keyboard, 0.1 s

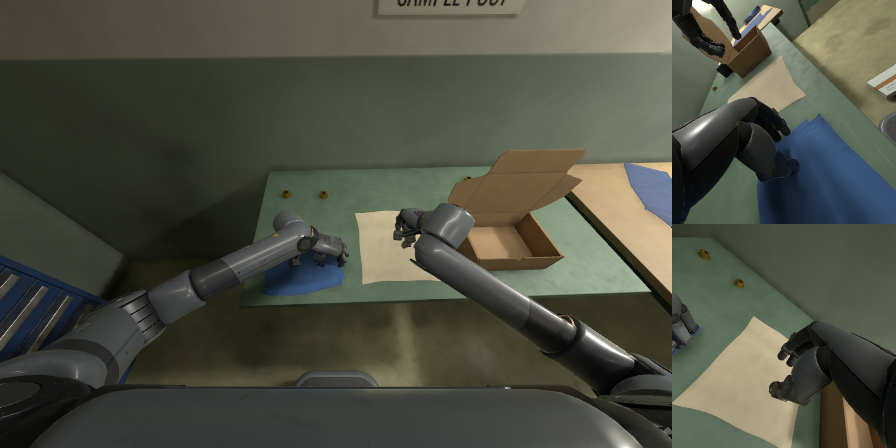R 195 534 371, -2 100 1, -1 -1 100, 36, tips 17 21 123, 26 73 124, 6 73 125, -15 74 120. L -16 661 353, 0 100 0, -99 0 -13, 40, tips 17 -19 123, 26 -75 125, 6 -75 125, -15 -76 121. Base. Head 0 52. Camera 691, 0 79 61, 100 0 0

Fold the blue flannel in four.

L> f2
